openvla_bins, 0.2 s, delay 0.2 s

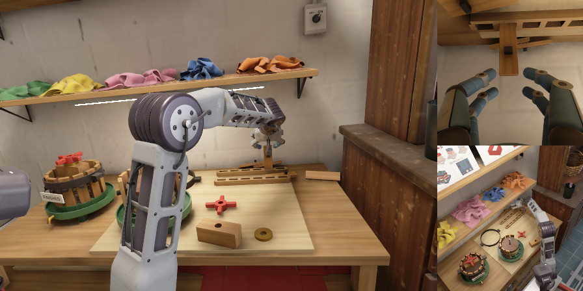R 188 -15 995, 15 31 94, -99 6 14, 43, tips 18 -29 146, 18 29 146, -18 29 146, -18 -29 147. Base. Camera 458, -11 -95 -31

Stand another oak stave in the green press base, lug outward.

128 128 128 128 128 128 80 128 130 128 128 126 128 128 126 128 128 131 128 128 128 128
